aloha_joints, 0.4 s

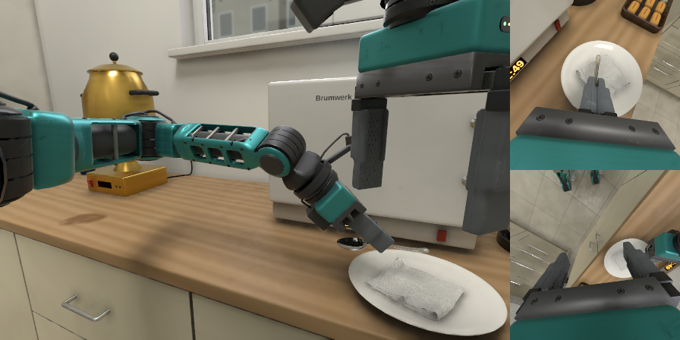R joints 117 3 -90 78 -64 96 -103, 405 61 215, 0 0 -100, 0 100 0, 94. L joints 83 66 -87 118 57 -47 -140, 528 214 78, 68 -30 -67, -41 -91 0, 4. Torso joints 138. Camera 217 -95 280, 32 92 -22, 94 -33 -2
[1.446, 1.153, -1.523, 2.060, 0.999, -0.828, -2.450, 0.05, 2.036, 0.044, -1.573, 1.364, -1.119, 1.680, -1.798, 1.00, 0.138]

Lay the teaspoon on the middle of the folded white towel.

[1.367, 0.986, -1.543, 1.928, 0.883, -0.774, -2.403, 0.00, 2.036, 0.044, -1.573, 1.364, -1.118, 1.680, -1.798, 1.00, 0.138]
